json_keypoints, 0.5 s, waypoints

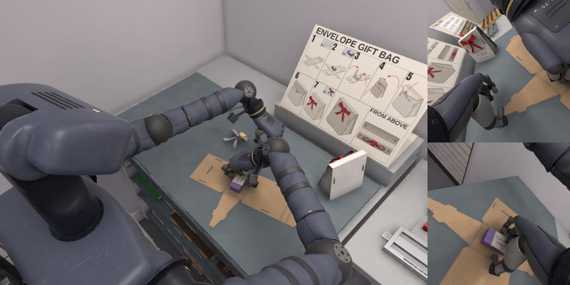R 497 59 820, 0 0 -100, -18 98 0, 36, tips 15 12 111, 16 81 112, 6 44 69, -10 41 61, -22 39 56. L 659 66 835, 0 0 -100, -12 99 0, 20, tips 17 -22 106, 17 -71 108, 6 -43 74, -10 -40 66, -21 -39 60. Base. Camera 32 -340 1652, 47 51 -72, 68 -73 -7
{"right": {"points": [496.6, 58.7, 939.9, 501.7, 31.9, 819.8, 491.5, 86.6, 820.0], "thumb": [15.0, 12.2, 111.2], "index": [15.6, 81.5, 112.1], "middle": [6.5, 44.2, 69.4], "ring": [-10.0, 41.1, 61.1], "little": [-21.6, 39.4, 55.9]}, "left": {"points": [659.7, 66.2, 955.2, 657.0, 85.8, 835.2, 661.9, 46.3, 835.2], "thumb": [16.6, -22.4, 106.1], "index": [16.9, -71.3, 107.7], "middle": [5.7, -43.1, 74.1], "ring": [-9.7, -40.0, 65.8], "little": [-20.7, -39.1, 59.5]}, "base": [0.0, 0.0, 0.000]}

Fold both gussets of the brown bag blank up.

{"right": {"points": [429.2, 45.6, 952.7, 433.3, 24.0, 832.6, 425.1, 68.3, 832.8], "thumb": [16.3, 18.4, 108.7], "index": [16.1, 75.9, 110.0], "middle": [6.5, 43.6, 74.5], "ring": [-10.0, 40.5, 64.8], "little": [-21.3, 39.4, 59.2]}, "left": {"points": [659.5, 66.6, 954.8, 656.8, 86.3, 834.8, 661.8, 46.6, 834.8], "thumb": [16.6, -22.2, 106.1], "index": [16.9, -71.1, 107.1], "middle": [5.7, -43.1, 74.2], "ring": [-9.8, -40.6, 65.3], "little": [-20.3, -39.1, 59.3]}}
